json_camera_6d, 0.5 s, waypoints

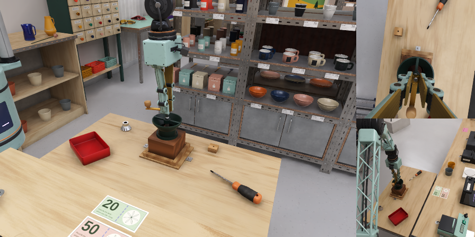R -42 -45 913, 3 88 47, -43 43 -79, 18. Base. Camera 1417, 2 -87 -49
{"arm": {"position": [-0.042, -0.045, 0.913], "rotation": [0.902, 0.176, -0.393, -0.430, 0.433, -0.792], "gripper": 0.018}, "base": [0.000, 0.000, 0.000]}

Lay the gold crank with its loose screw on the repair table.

{"arm": {"position": [-0.047, -0.055, 0.897], "rotation": [0.891, 0.194, -0.411, -0.453, 0.432, -0.780], "gripper": 0.000}, "base": [0.000, 0.000, 0.000]}
